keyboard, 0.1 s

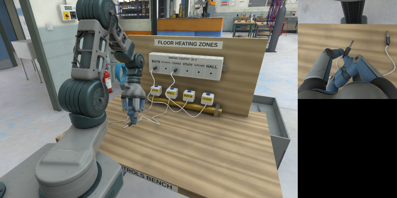R -86 425 655, -6 86 -50, -40 44 80, 4, tips 0 -26 163, -22 0 96, 0 -4 153, 16 0 127. Base. Camera 516, -1 45 89, 100 3 0

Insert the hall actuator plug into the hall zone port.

> d11 r7 i3 e6 l4 x4
